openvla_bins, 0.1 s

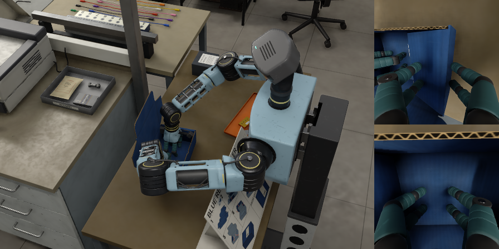R -58 106 1938, 3 69 72, -27 70 -66, 37, tips 19 -26 131, 19 28 131, -19 26 131, -19 -26 131. L -99 181 1801, 13 41 90, -24 90 -37, 49, tips 19 32 131, 19 -34 131, -19 -33 131, -19 32 131. Base. Camera 1491, -4 -69 -72

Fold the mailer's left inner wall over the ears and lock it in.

128 128 128 128 128 128 80 128 128 128 128 128 128 128 128 128 128 128 128 128 128 128 127 128 128 112 128 128 128 128 128 128 128 128 128 128 128 128 128 128 128
